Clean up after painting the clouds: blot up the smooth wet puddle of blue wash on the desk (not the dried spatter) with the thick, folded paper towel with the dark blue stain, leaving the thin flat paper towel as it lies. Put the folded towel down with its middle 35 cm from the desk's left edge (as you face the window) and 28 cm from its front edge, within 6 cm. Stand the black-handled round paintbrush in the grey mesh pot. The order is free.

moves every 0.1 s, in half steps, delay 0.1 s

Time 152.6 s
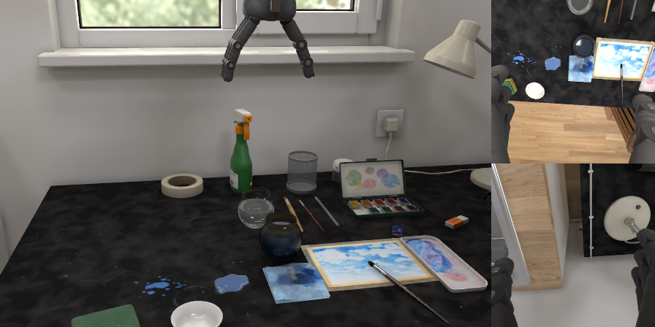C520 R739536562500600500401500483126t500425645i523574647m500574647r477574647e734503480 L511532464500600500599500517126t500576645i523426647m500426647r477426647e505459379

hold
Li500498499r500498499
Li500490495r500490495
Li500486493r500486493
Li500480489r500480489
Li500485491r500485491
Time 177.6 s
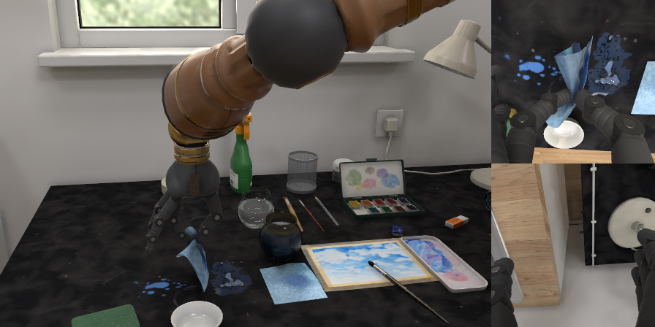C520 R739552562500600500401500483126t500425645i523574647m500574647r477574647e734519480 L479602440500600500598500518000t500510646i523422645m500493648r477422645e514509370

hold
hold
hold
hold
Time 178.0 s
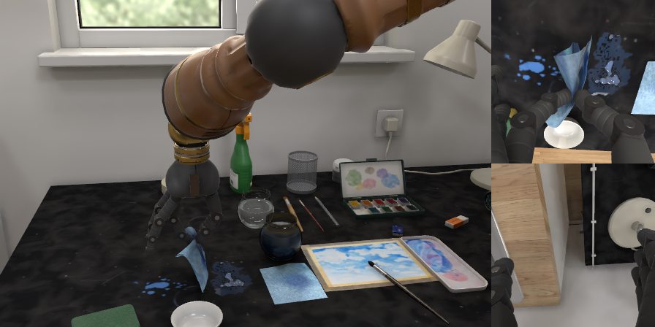C520 R739552562500600500401500483126t500425645i523574647m500574647r477574647e734519480 L479602440500600500598500518000t500510646i523422645m500493648r477422645e514509370

hold
hold
hold
hold
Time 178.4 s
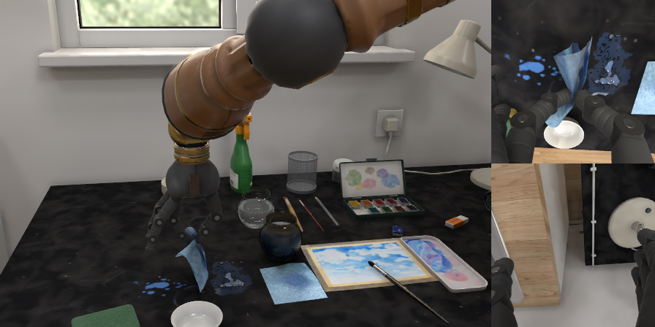C520 R739552562500600500401500483126t500425645i523574647m500574647r477574647e734519480 L479602440500600500598500518000t500510646i523422645m500493648r477422645e514509370

hold
hold
hold
hold
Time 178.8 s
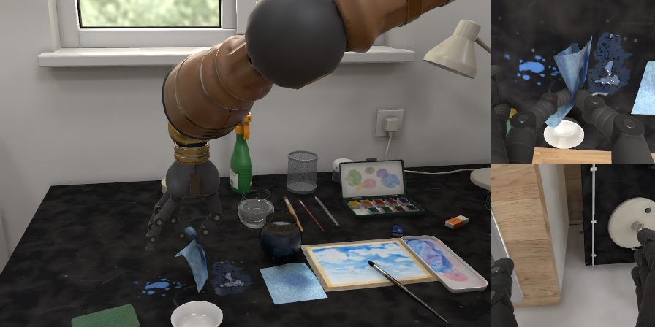C520 R739552562500600500401500483126t500425645i523574647m500574647r477574647e734519480 L479602440500600500598500518000t500510646i523422645m500493648r477422645e514509370

hold
hold
hold
hold
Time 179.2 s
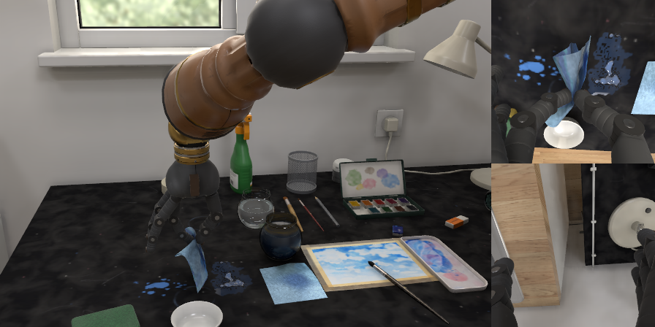C520 R739552562500600500401500483126t500425645i523574647m500574647r477574647e734519480 L479602440500600500598500518000t500510646i523422645m500493648r477422645e514509370

hold
L510508512
L522520526
L537536531500502500500
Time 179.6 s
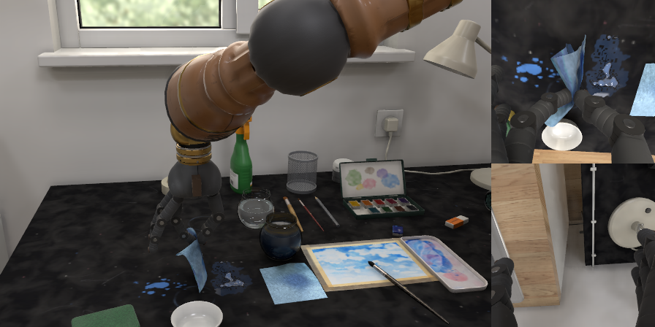C520 R739552562500600500401500483126t500425645i523574647m500574647r477574647e734519481 L481604442500600500598500518000t500510646i523422645m500493648r477422645e515511370

L549550528
L555560519
L551560512
L539550505
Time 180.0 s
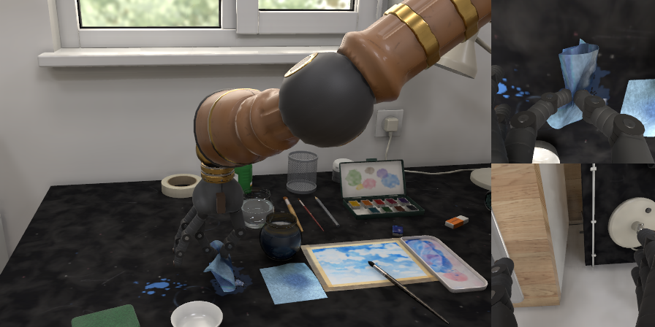C520 R739552562500600500401500483126t500425645i523574647m500574647r477574647e734519480 L491615447500600500599500517000t500510646i523422645m500492648r477422645e523525373

L528538503
L516520502501500502500
L509506499
L507500496
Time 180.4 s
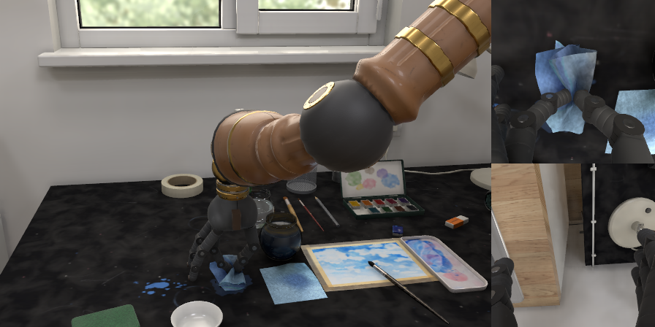C520 R739552562500600500401500483126t500425645i523574647m500574647r477574647e734519480 L496622447500600500599500517000t500509646i523422645m500492648r477422645e529533374

L506500494
L505500492
L506502491
L507502488
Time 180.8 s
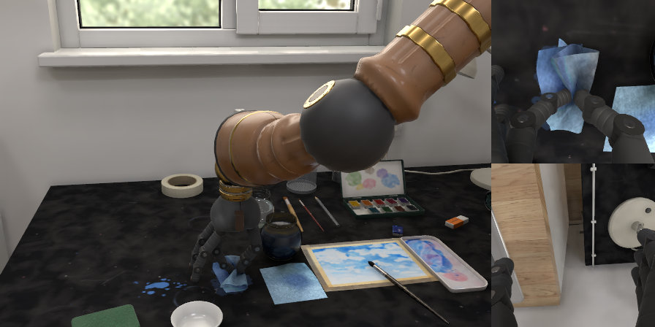C520 R739552562500600500401500483126t500425645i523574647m500574647r477574647e734519480 L498622446500600500599500517000t500509646i523422645m500492648r477422645e529532372

L508500487
L507500486
L507502486
L508500487
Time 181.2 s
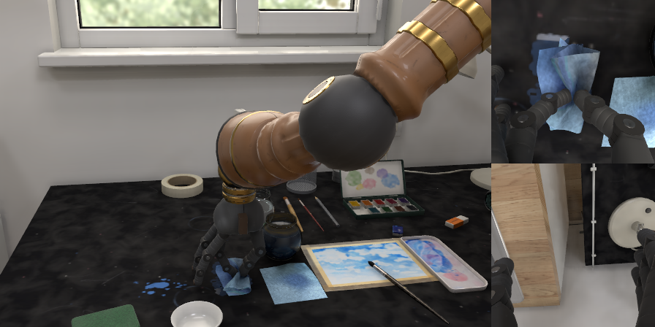C520 R739552562500600500401500483126t500425645i523574647m500574647r477574647e734519480 L499622444500600500599500517000t500509646i523422645m500492648r477422645e528531370

L508500487
L506502487
L505500490
L506500491
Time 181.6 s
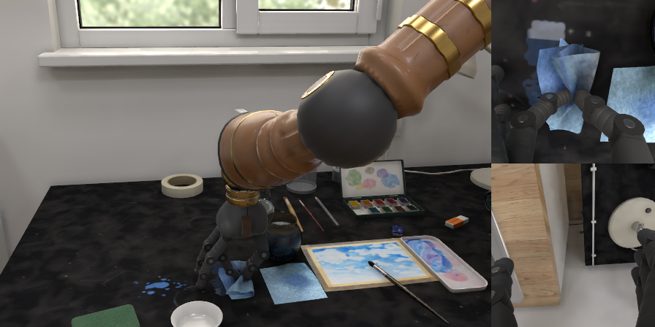C520 R739552562500600500401500483126t500425645i523574647m500574647r477574647e734519480 L501622441500600500599500517000t500509646i523422645m500492648r477422645e527529367

L507502493
L506500494
L506500494
L506502498
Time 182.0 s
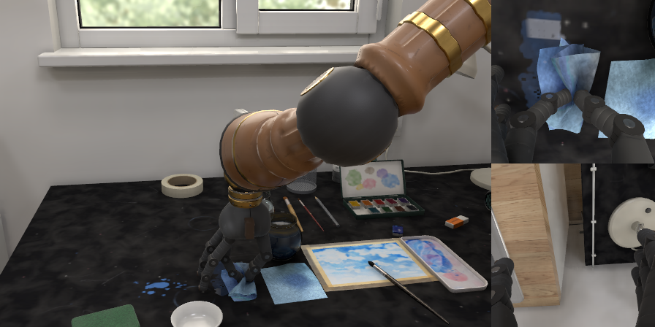C520 R739552562500600500401500483126t500425645i523574647m500574647r477574647e734519480 L502622440500600500599500517000t500509646i523422645m500492648r477422645e527528365

L506500501
L505500504
L503500505
L503500508
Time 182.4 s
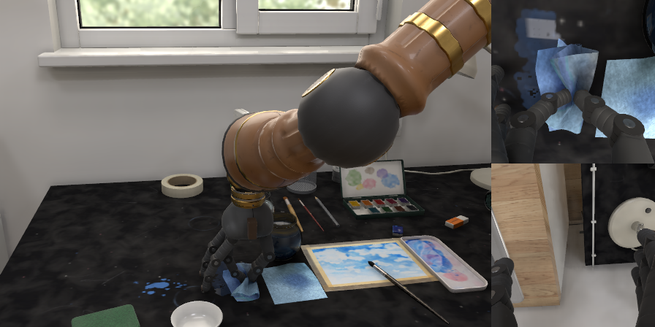C520 R739552562500600500401500483126t500425645i523574647m500574647r477574647e734519480 L503622440500600500599500517000t500509646i523422645m500492648r477422645e527528365

L504500509
L502500511
L503500512
L503500515
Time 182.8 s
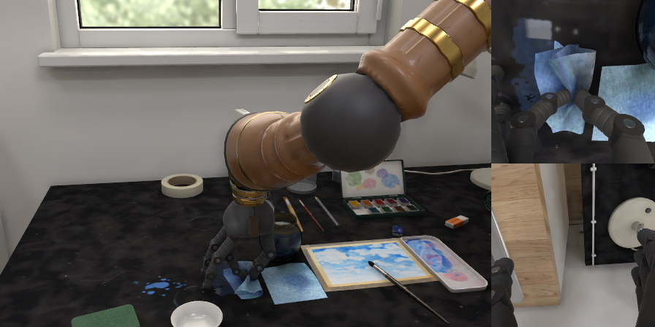C520 R739552562500600500401500483126t500425645i523574647m500574647r477574647e734519480 L504622442500600500599500517000t500509646i523422645m500492648r477422645e528530366

L500494514
L485466507
L467436505
L448428505
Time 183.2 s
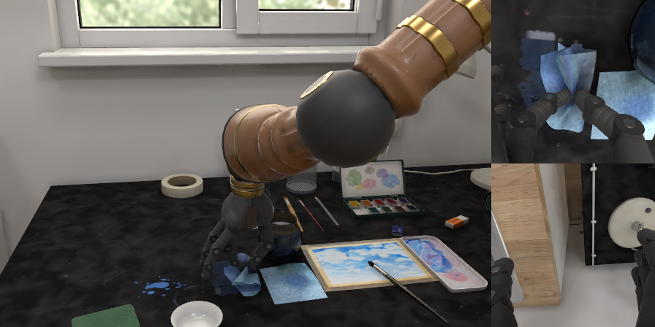C520 R739552562500600500401500483126t500425645i523574647m500574647r477574647e734519480 L502617444499600500599500517000t500509646i523422645m500492648r477422645e527529368

L438438507
L427450512
L422462515
L435472514
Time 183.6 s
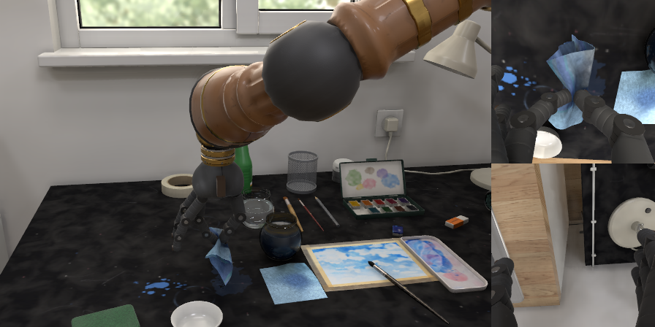C520 R739552562500600500401500483126t500425645i523574647m500574647r477574647e734519481 L487604447500600500599500517000t500509646i523422645m500492648r477422645e518518371

L453480509
L476488504
hold
hold
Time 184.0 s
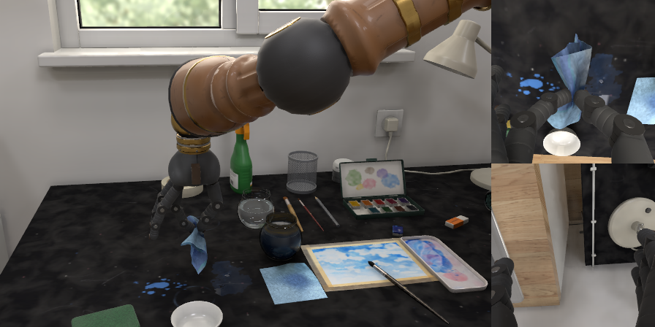C520 R739552562500600500401500483126t500425645i523574647m500574647r477574647e734519480 L479601449500600500599500517000t500509646i523422645m500492648r477422645e517517376

hold
hold
hold
hold
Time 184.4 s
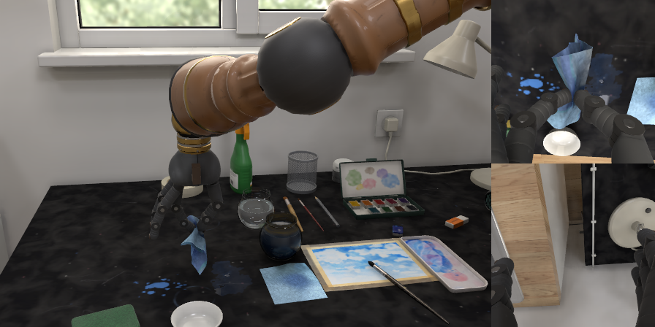C520 R739552562500600500401500483126t500425645i523574647m500574647r477574647e734519480 L479601449500600500599500517000t500509646i523422645m500492648r477422645e517517376

hold
hold
hold
hold
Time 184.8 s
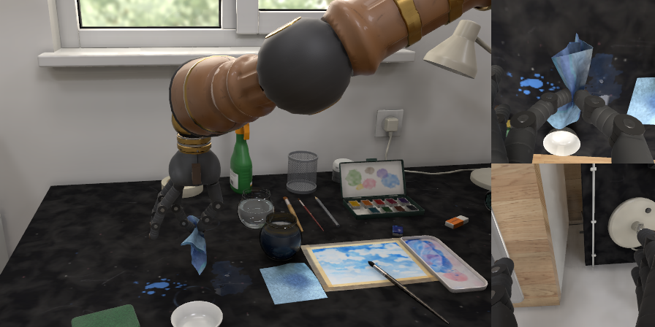C520 R739552562500600500401500483126t500425645i523574647m500574647r477574647e734519480 L479601449500600500599500517000t500509646i523422645m500492648r477422645e517517376

hold
hold
hold
hold
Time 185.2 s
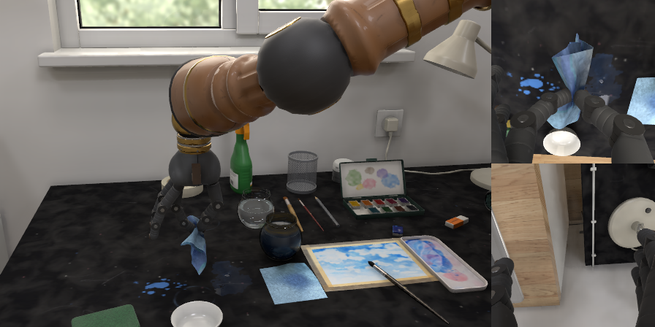C520 R739552562500600500401500483126t500425645i523574647m500574647r477574647e734519480 L479601449500600500599500517000t500509646i523422645m500492648r477422645e517517375

hold
L491518527
L483538551
L476558544
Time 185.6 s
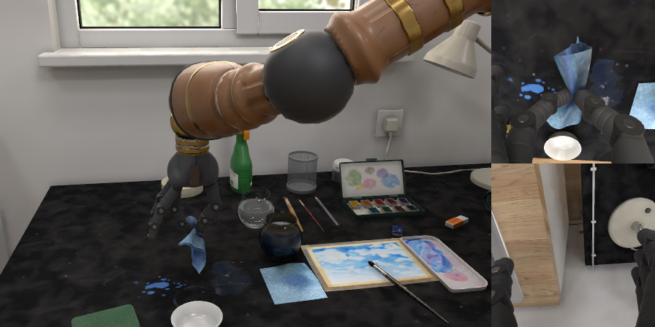C520 R738551562500600500401500483126t500425645i523574647m500574647r477574647e734519481 L478603452500600501599500517000t500509646i523422645m500492648r477422645e519520378

L466568522498500501500
L472562504
R501494494 L480548494
R497496499 L482536495
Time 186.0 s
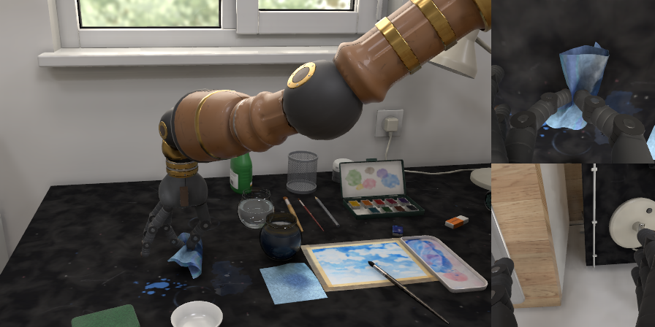C520 R739552562500600500401500483126t500425645i523574647m500574647r477574647e734520480 L472616457501600500599500517000t500509646i523422645m500492648r477422645e526530396

R495500503 L488528496
R496502505 L493516500
hold
hold
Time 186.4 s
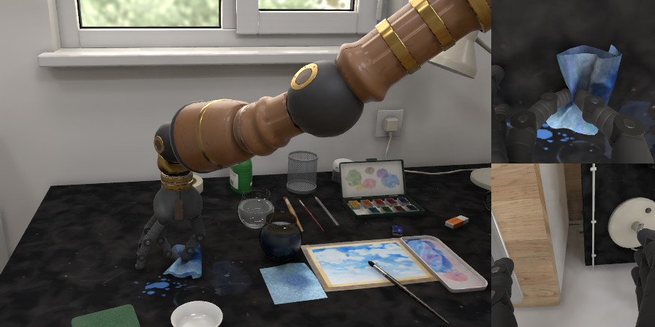C520 R738552562500600500401500483126t500425645i523574647m500574647r477574647e734519480 L470622457500600500599500517000t500509646i523422645m500492648r477422645e528531401

R501498497
R501498497 L501498497
R501498497
R503500498
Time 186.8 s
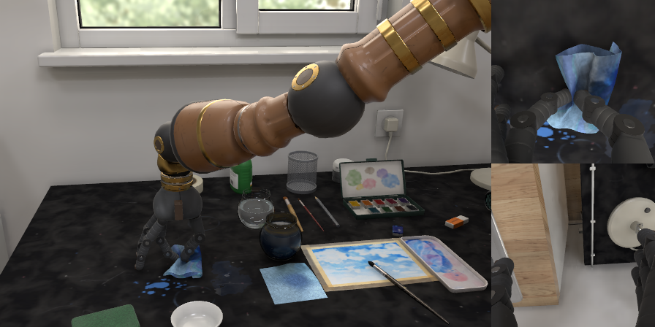C520 R738552562500600500402500483126t500425645i523574647m500574647r477574647e733519481 L470621455500600500598500517000t500509646i523422645m500492648r477422645e528531401

L501500502
R504500499 L500500500t500486494i500499500m500521490r500499500
L500498500t500493496i500492496m500512493r500492496
Lt500504498i500486492m500498497r500486492
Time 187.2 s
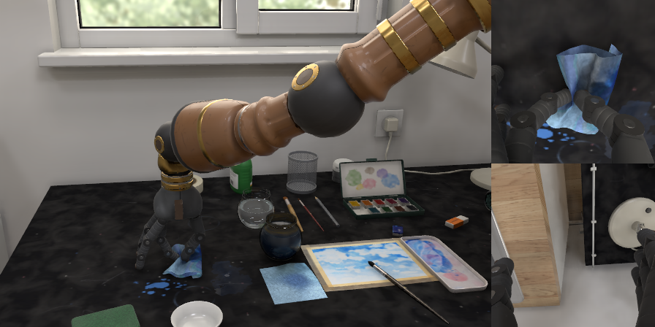C520 R739552562500600500401500483126t500425645i523574647m500574647r477574647e734519480 L470621456500600500599500517000t500509646i523421645m500492648r477421645e528531401

Lt500510499i500478486m500490498r500478486
Lt500511499i500484489m500489499r500484489
R498500501 Li500489492r500488491
Lt500504500i500495496m500496500
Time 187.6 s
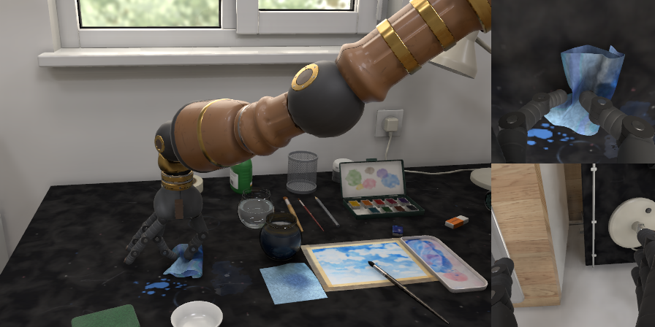C520 R739552562500600500401500483126t500425645i523574647m500574647r477574647e734519480 L470621457500600500599500517015t500517645i523401633m500484646r477401633e528531402

Lm500499500
Li500499499
L500498500
L502486499
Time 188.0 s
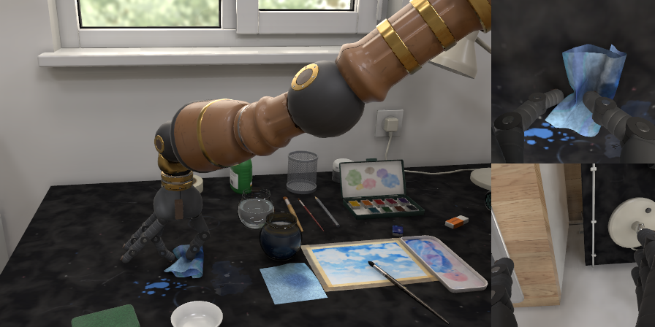C520 R739552562500600500401500483126t500425645i523574647m500574647r477574647e734519481 L470621456500600500599500517020t500520645i523398630m500482646r477397629e528531401

L507454493i500498498
L516426487i500498498
L517426486
L515442490501500497500
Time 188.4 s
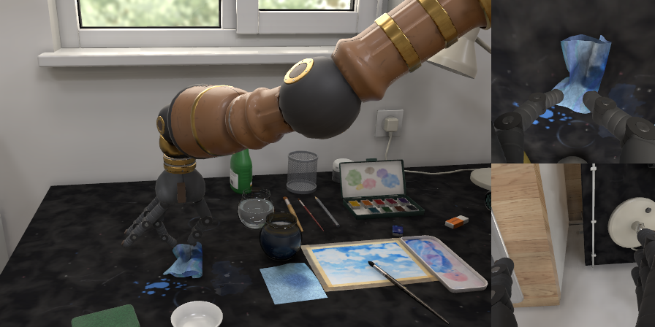C520 R738552562500600500401500483126t500425645i523574647m500574647r477574647e734519481 L472610455499600500599501517020t500520645i523399631m500482646r477397629e525529392

L509468496
Li500497497
hold
hold
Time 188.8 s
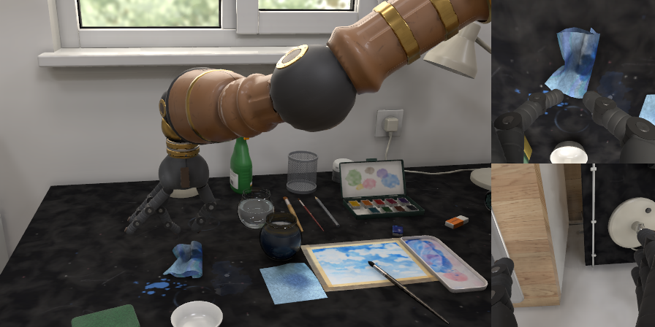C520 R739552562500600500401500483126t500425645i523574647m500574647r477574647e734519481 L473605454500600500599500517020t500520645i523399631m500482646r477397629e521525386

hold
hold
L501498497
hold
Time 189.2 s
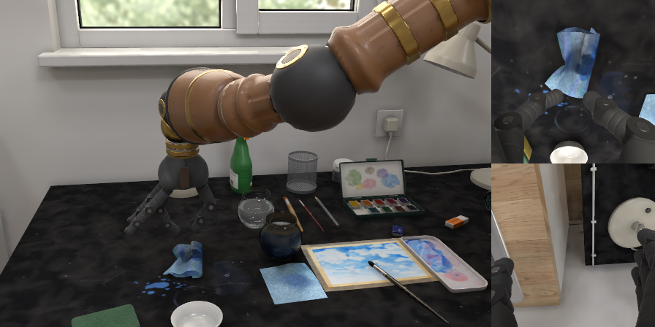C520 R739552562500600500401500483126t500425645i523574647m500574647r477574647e734519481 L473605454500600500599500517020t500520645i523399631m500482646r477397629e521525386

hold
hold
Lt500502501m500498501
Lt500514505m500486504
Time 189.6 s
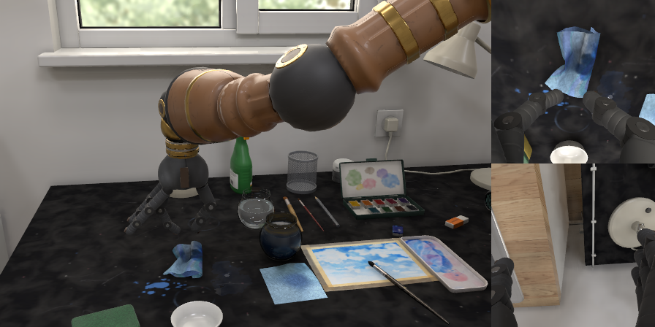C520 R739552562500600500401500483126t500425645i523574647m500574647r477574647e734519481 L473605454500600500599500517020t500520645i523399631m500482646r477397629e521525386

Lt500531506m500466505
Lt500546502m500452501
Lt500543497m500457496
Lt500530495
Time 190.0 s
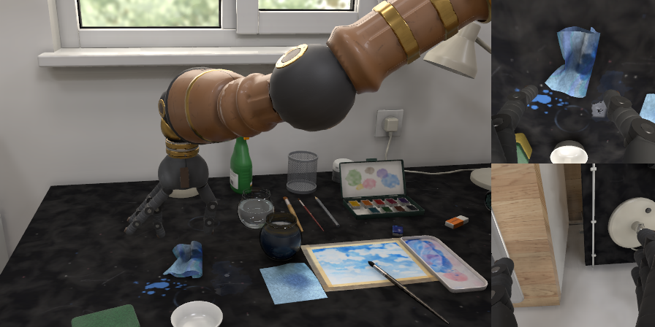C520 R739552562500600500401500483126t500425645i523574647m500574647r477574647e734519481 L473605454500600500599500517089t500551651i523399631m500445652r477397629e521525386

Lt500518495
hold
Lt500505498
L511498495t500495499i500498498m500507500
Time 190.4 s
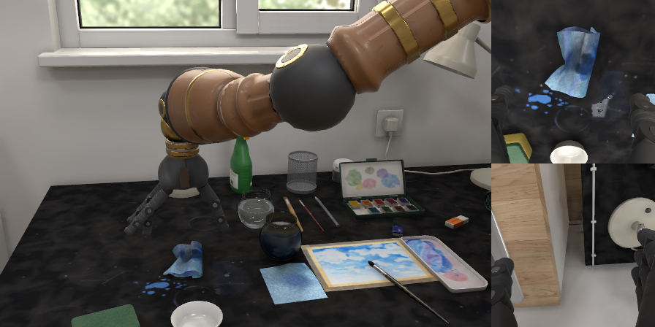C520 R739552562500600500401500483126t500425645i523574647m500574647r477574647e734519481 L473605454500600500599500517126t500574646i523399631m500427647r477397629e521525386

L533494488500498500500t500490499m500512500
L559490481500496500500t500490499m500511500
L582488473501494502500t500491499m500510499
L596488468501494502500t500492499m500511499
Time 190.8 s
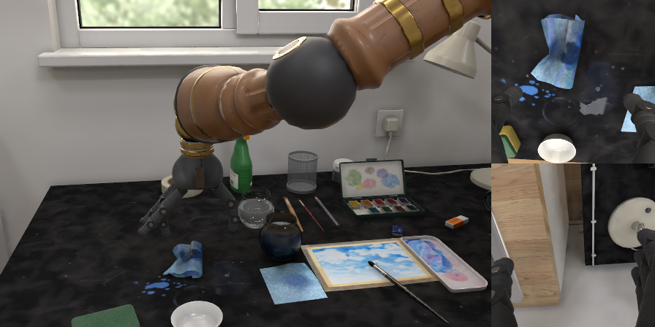C520 R738552562500600500401500483126t500425645i523574647m500574647r477574647e734519481 L482603451499600500598501519109t500564645i523400631m500438647r477397629e520522379

L602488467500492500500t500493500m500511500
L604488468499492498500t500494500m500512500
R499498498 L605488470499492498500t500493500m500513496
L605492477500492500500t500492500m500512493
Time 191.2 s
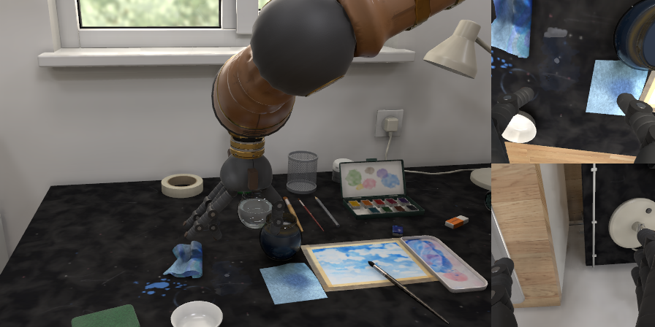C520 R739552562500600500401500483126t500425645i523574647m500574647r477574647e734519480 L505601444498600500597502524088t500557645i523400631m500452646r477397629e515510366

R497500502 L604500487500492500500t500492500m500513486
L605508496499490498500t500491499m500512487
L604510502500490500500t500491496m500511491
L605510503498490501500t500490493m500510497
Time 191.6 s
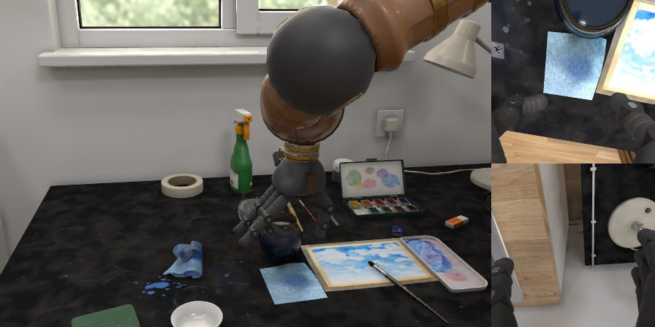C520 R738552562500600500401500483126t500425645i523574647m500574647r477574647e734519480 L527602441498600499595502531062t500549645i523400631m500469632r477397629e519514361

R502498499 L603510504498492501500t500491490m500511499
L601510506498492501500t500487487m500505500
R502500499 L599510505499492503500t500489490m500505500
L597512506499490503500t500491493m500504500
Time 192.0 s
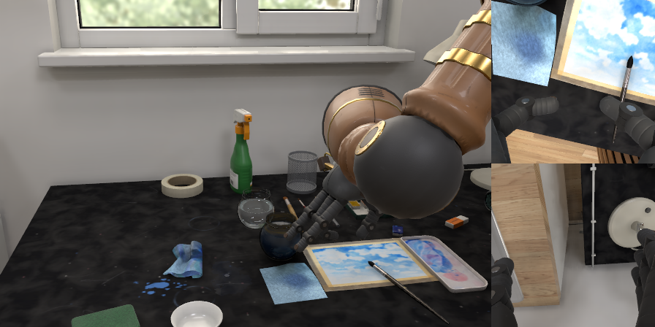C520 R738552562500600500401500483126t500425645i523574647m500574647r477574647e734519481 L550604442497600498593504537038t500534633i523400631m500478631r477397629e541538357

L591520505498492501500t500494497
L585530502500492500500t500495500m500502500
L560542501500494500500t500491501
L534552501t500496500i500498498m500503499r500501500
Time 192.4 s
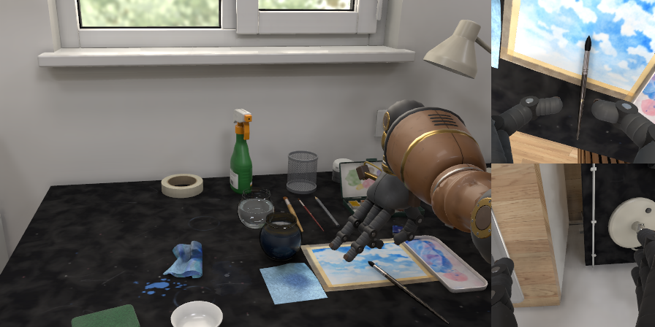C520 R739552562500600500401500483126t500425645i523574647m500574647r477574647e734519480 L569609442496600498590504543027t500527629i523400631m500482631r477397629e573554358

L514548500t500498500m500500499r500501500
L503538501t500500499m500501499
L500522500t500497499i500498499m500504498r500501501
Lt500499500i500497497m500499501r500499499
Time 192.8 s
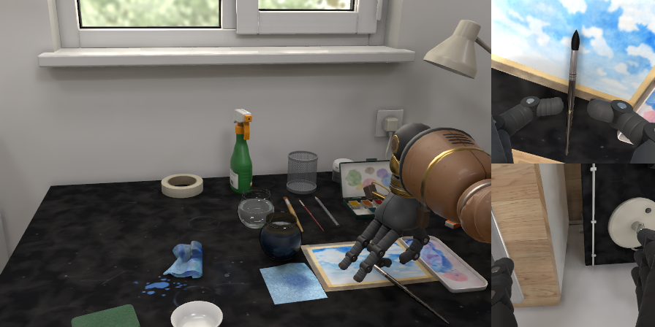C520 R739552562500600500401500483126t500425645i523574647m500574647r477574647e734519480 L571619442496600498590505543023t500523629i523401632m500483630r477399630e583557358

Lt500497499i500498498m500503499r500500501
Lt500498500i500497498m500497501r500499499
Lm500498501
hold
